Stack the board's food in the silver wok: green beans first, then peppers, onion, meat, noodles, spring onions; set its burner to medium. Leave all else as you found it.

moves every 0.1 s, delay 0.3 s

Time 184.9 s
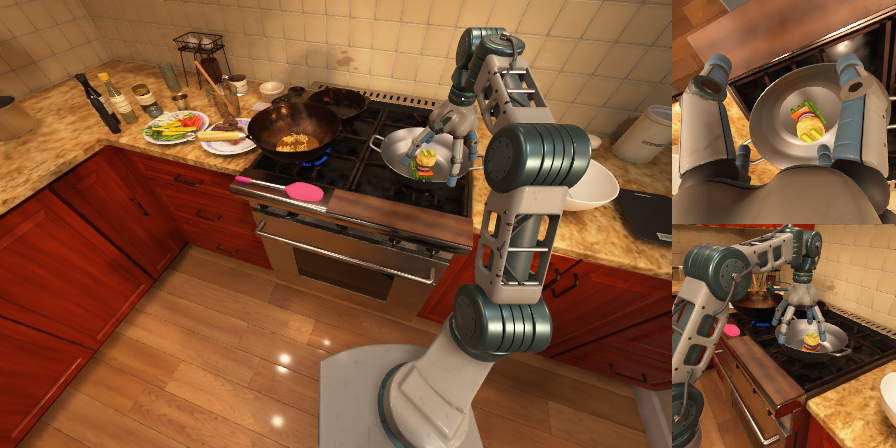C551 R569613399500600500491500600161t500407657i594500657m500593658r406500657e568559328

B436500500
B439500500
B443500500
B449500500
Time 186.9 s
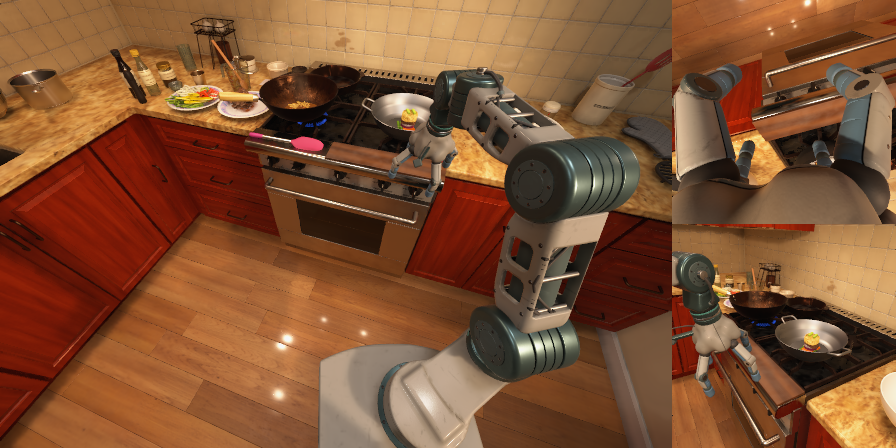C551 R557624401501595532477469592139t500422658i579500658m500579658r421500658e568555312

R475528501528499489500t500512500i489500500m500489500r511500500
R477530503528501488500t500512500i489500500m500489500r511500500
R479532504527503486500t500512500i489500500m500489500r511500500
R480534505527504484500t500512500i489500500m500489500r511500500e428549532
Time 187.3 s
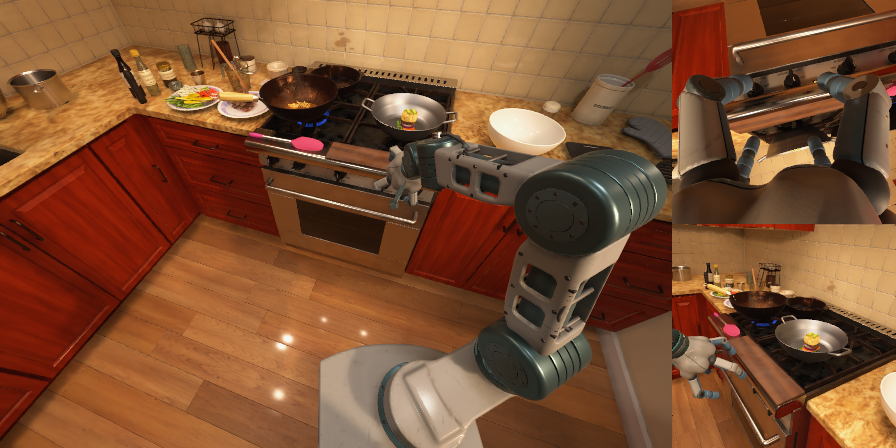C551 R545635403506574567465439571110t500437658i566500658m500566658r434500658e565553301

R482535507526504482500t500512500i488500500m500488500r512500500
R485537508525504482500t500512500i488500500m500488500r512500500
R489535508521503484500t500513500i487500500m500487500r513500500
R493528506515502488500t500513500i487500500m500487500r513500500
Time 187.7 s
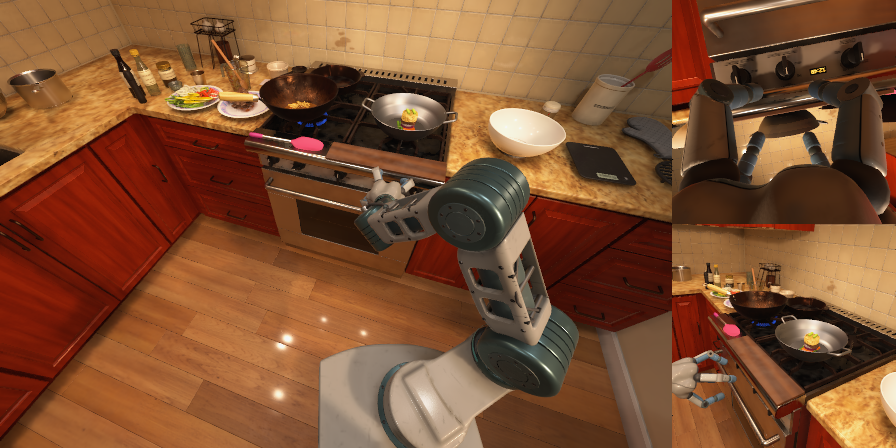C551 R538648405522542588453425547082t500453658i553500658m500553658r447500658e544564310

R498522505511501491500t500508499i487500499m500486499r513500499
R499521506510500492500t500506499i487500499m500487499r513500499e496554501
R499522507509500493500t500506498i491500497m500491497r509500497
R501523506507501494500t500502500i496500500m500496500r504500500
